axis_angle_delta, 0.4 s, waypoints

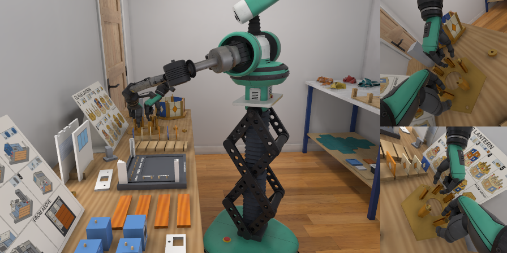R 525 160 55, 0 1 -100, 52 85 1, 17, tips 15 24 124, 15 69 126, 6 44 74, -10 40 66, -21 39 60. L 529 279 55, -1 0 -100, -47 88 1, 17, tips 15 -24 125, 15 -69 125, 6 -44 74, -10 -40 66, -21 -39 60. Base. Camera -431 1528 513, 45 -85 -30, -89 -46 -2

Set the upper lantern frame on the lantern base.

right position: 0.0 0.0 0.0; rotation: 0.27 -0.93 -0.25 0.4; gripper: 0.9; thumb: 0.0 0.5 0.0; index: 0.0 -0.7 0.0; middle: 0.0 0.0 0.0; ring: 0.0 0.0 0.0; little: 0.0 0.1 0.0
left position: 0.0 0.0 0.0; rotation: -0.59 0.67 0.45 0.9; gripper: 0.9; thumb: 0.0 -0.6 0.0; index: 0.0 0.4 0.1; middle: 0.0 0.0 0.0; ring: 0.0 0.0 -0.1; little: 0.0 0.0 0.0
base: 0.0 0.0 0.0
